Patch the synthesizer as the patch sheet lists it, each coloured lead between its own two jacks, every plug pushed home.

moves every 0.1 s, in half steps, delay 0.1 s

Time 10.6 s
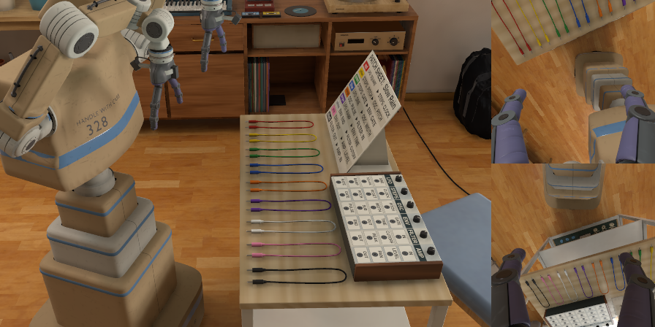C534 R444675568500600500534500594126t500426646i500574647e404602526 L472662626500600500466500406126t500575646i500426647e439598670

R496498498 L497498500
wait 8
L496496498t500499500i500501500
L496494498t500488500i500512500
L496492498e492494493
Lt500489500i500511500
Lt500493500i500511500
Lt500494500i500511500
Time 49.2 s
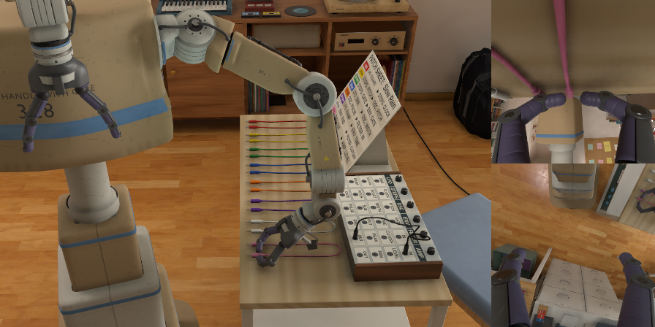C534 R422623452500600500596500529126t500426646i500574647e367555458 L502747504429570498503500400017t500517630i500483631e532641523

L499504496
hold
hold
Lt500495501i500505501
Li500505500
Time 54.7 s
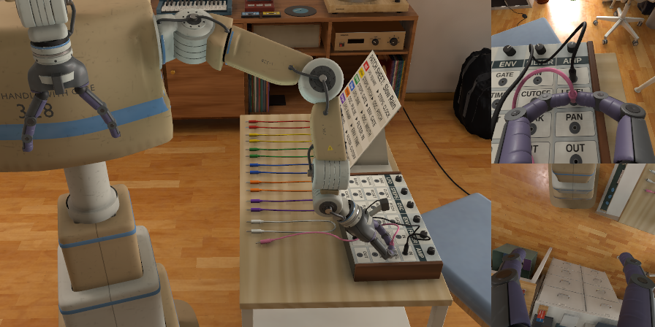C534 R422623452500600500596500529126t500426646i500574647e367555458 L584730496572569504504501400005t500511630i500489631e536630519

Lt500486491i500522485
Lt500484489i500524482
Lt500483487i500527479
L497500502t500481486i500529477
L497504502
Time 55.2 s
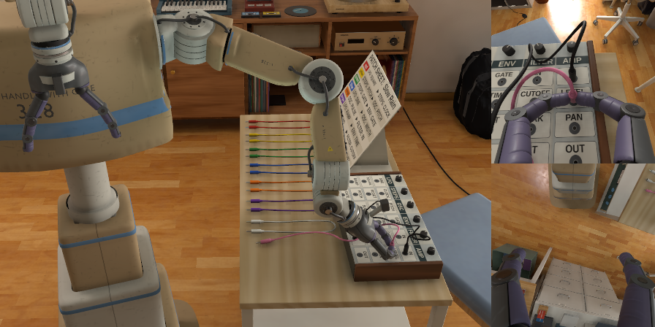C534 R422623452500600500596500529126t500426646i500574647e367555458 L584731496572569504504501400005t500511630i500489631e536630519

L498508501
L498508501
L497508502500500500500
L498510501
L498514501
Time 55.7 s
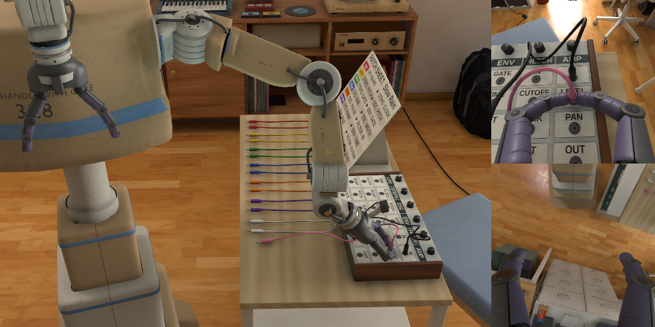C534 R422623452500600500596500529126t500426646i500574647e368556458 L584732495573568504504501400005t500511630i500489630e535631518

L498514501
L501512502
L501512502
L501516502
L500518503
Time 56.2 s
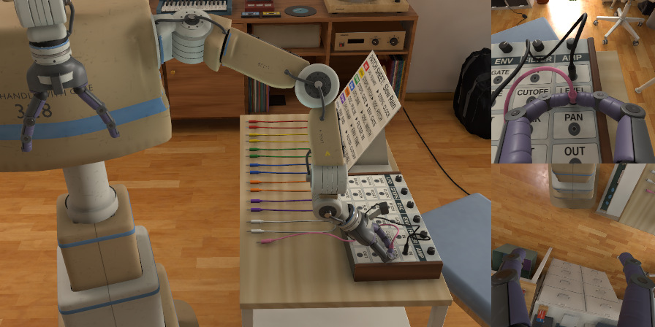C534 R422623452500600500596500529126t500426646i500574647e368556458 L585733495573568504504501400005t500511629i500489630e535633517

L500518503
hold
hold
L501506502t500484489i500526482
L500498503t500493496i500513494
Lt500501500i500500501
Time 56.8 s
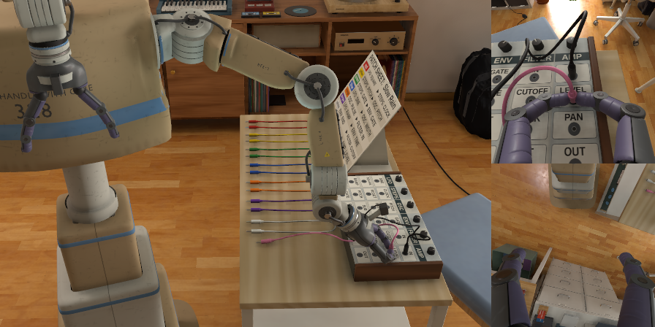C534 R422623452500600500596500529126t500426646i500574647e368556458 L584733495572569504504501400005t500511630i500489630e535632518

L501498502t500503500i500498500
Lt500505500i500495500
hold
hold
Li500498500
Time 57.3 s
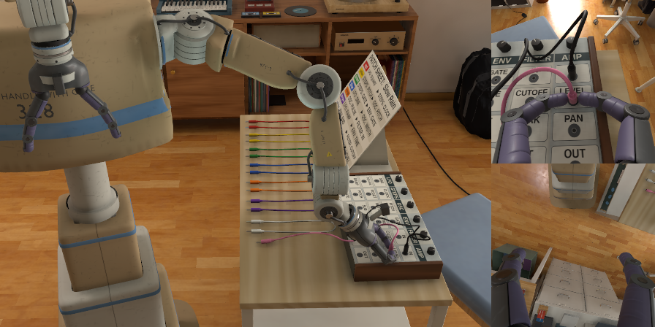C534 R423623452500600500596500529126t500426646i500574647e367555458 L585734495572569504504502400014t500516630i500485630e535632518

Lt500501500
hold
L496486501t500511501i500489500
L497466500500500503500t500517502i500483502
L498448501t500515502
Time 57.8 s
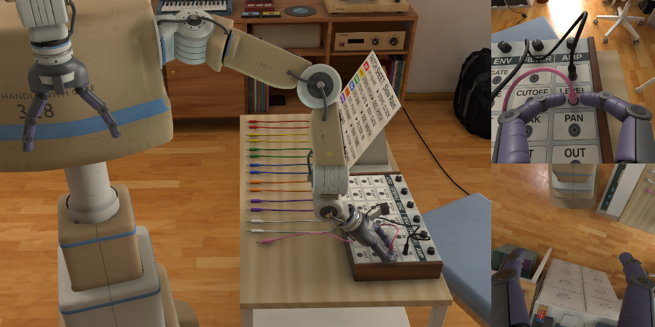C534 R422623452500600500596500529126t500426646i500574647e367555458 L585732495572569504504502400026t500522630i500479631e536630519

L498438504501500504500
L494432502501500507500
L488432504498498510500
L466440512498498517500
L434450520498498527500
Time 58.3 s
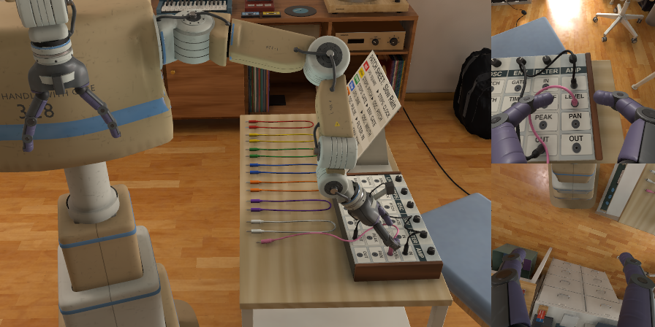C534 R422623452500600500596500529126t500426646i500574647e367555458 L583716496567574503504501400050t500534632i500467632e540618531

L407460528498498532500
L389466535497498538500
L382474538498498542500
L382480538499498544500
L381488537498496545500
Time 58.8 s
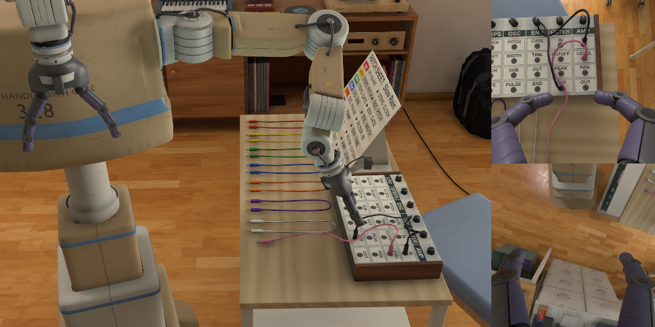C534 R422623452500600500596500529126t500426646i500574647e367555458 L555707504539592501505500400050t500534632i500467632e539613548

L381500537498496545500
L384520537498498548500t500488498i500512498
L389544535497498551500
L400564532498498552500
L413580529497496551500i500506499
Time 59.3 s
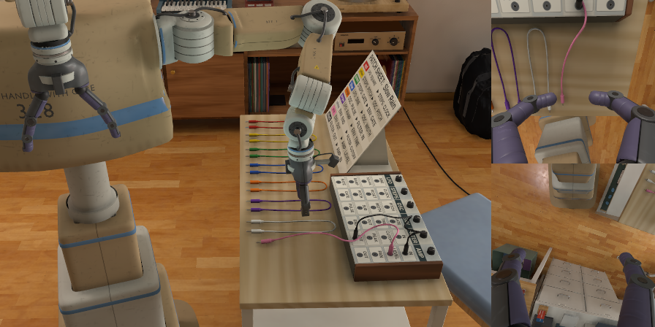C534 R422623452500600500596500529126t500426646i500574647e367556458 L524714513497600500507500400031t500523630i500476631e537613556

L429580523495496545500t500498500i500505500
L438574522494498541500i500505500
L453554518497498531500t500498500
L467536513496498521500t500497500
L479520509497500512500t500500499i500503499
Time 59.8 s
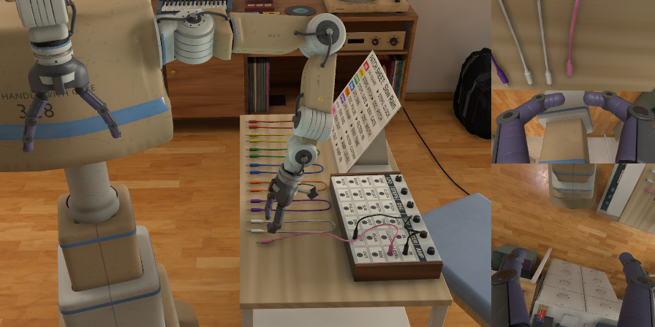C534 R422623452500600500596500529126t500426646i500574647e367556458 L508732518463593497510500400021t500520630i500483631e539618547

L489508506t500495497i500510495
Lt500499500i500503499
Lt500494498i500507496
Lt500500502i500494503
hold
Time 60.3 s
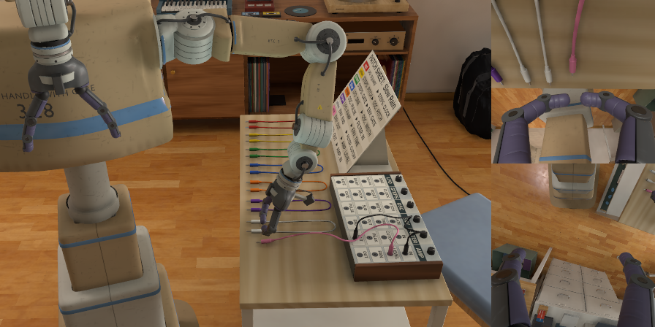C534 R422623452500600500596500529126t500426646i500574647e367556458 L506734519459591496509500400009t500515628i500490627e539619546

L498500501i500494503
L503512500501502507500
L504526499498504517500
L507542499497504525500e495548455
L510550500498506530500
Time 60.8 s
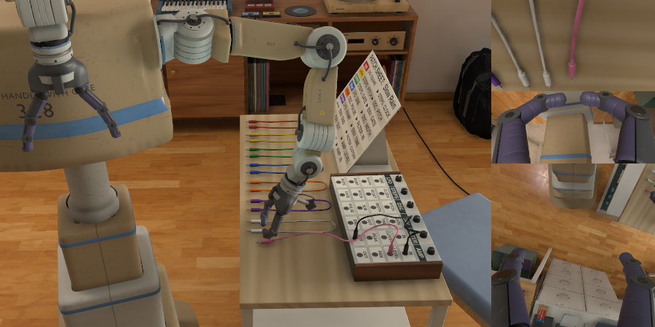C534 R422623452500600500596500529126t500426646i500574647e367555458 L507738519452587496507500400016t500517630i500484630e539625540

L507542497499506524500
L505528491498504514500
L502518490
L500512490
L499504493500500500500
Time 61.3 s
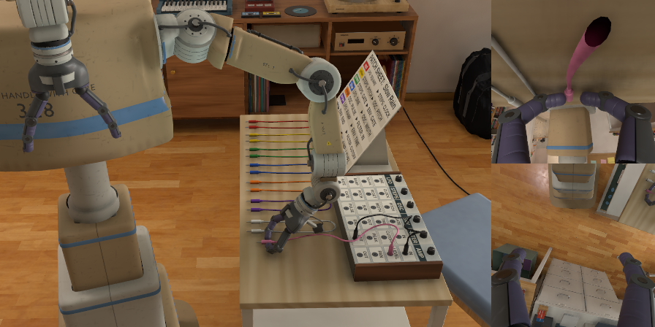C534 R422623452500600500596500529126t500426646i500574647e367555457 L508748517438579498504500400017t500517630i500484630e536636531

hold
L499500498t500502501
Lt500496501i500504501
hold
Li500504501
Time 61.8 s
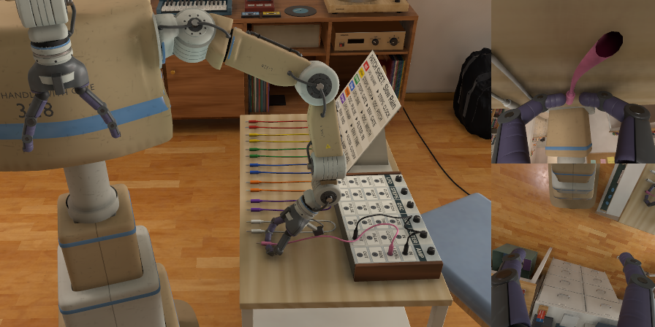C534 R422623452500600500596500529126t500426646i500574647e367555458 L508748516438578498504500400011t500513629i500485630e535636531

Lt500497501i500505501
hold
Lt500502500i500501500
Lt500495496i500511493
Lt500488491i500521485
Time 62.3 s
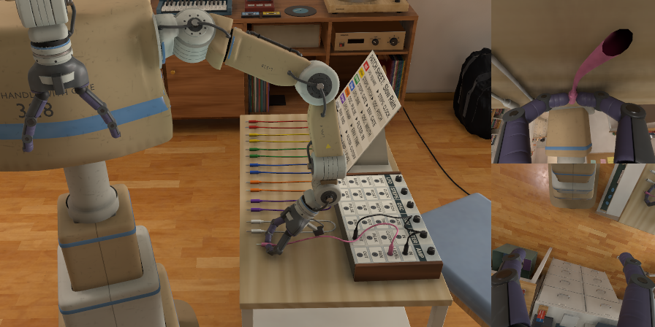C534 R422623452500600500596500529126t500426646i500574647e367555458 L508748516438578498504500400007t500512629i500489630e535636531

Lt500483487i500526479
Lt500484489i500525481
Lt500482488i500527480
hold
hold
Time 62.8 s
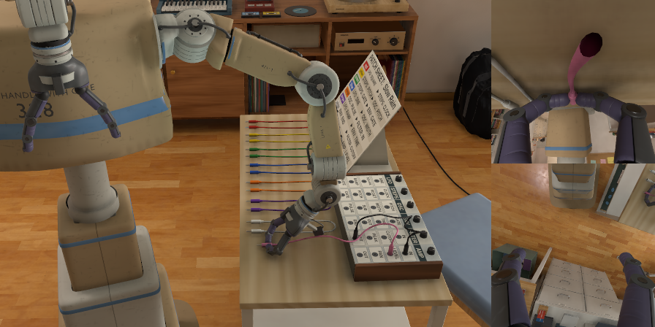C534 R422623452500600500596500529126t500426646i500574647e367555458 L508748516438578498504500400005t500511629i500489630e535636531

hold
L500482503501498492500
L502462503502498483500
L514444504502498473500t500484488i500526480
L529432507504498466500t500487491i500522484
L553420509505496458500t500490494i500517489
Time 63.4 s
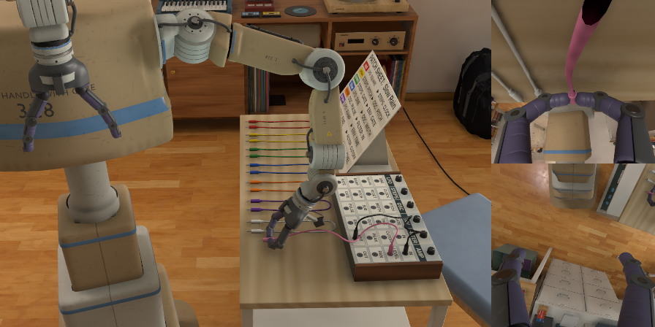C534 R422623452500600500596500529126t500426646i500574647e367555458 L511740516451587498505501400005t500510629i500489630e539623540

L572416514507496454500t500491494
L581416515507496451500t500489493i500519487
L585418514507498451500t500487491i500522484
L582432513507498451500t500485489i500524481
L580446513507496451500t500484488i500526479
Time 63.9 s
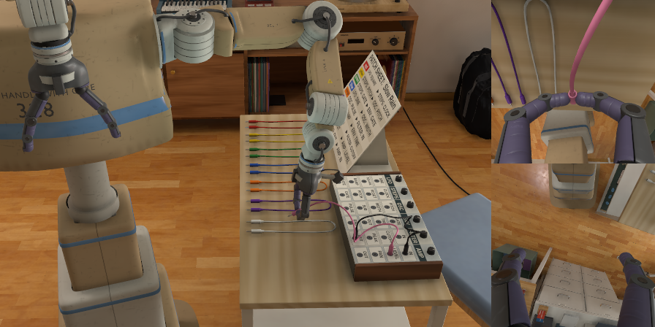C534 R422623452500600500596500529126t500426646i500574647e367555458 L533719520492600501509502400005t500511629i500489630e536611559

L580458513506496449500t500483487i500527478
L581468512507496448500t500481487i500529477
L580482513507496448500
L578490512506496449500
L574496512506494449500
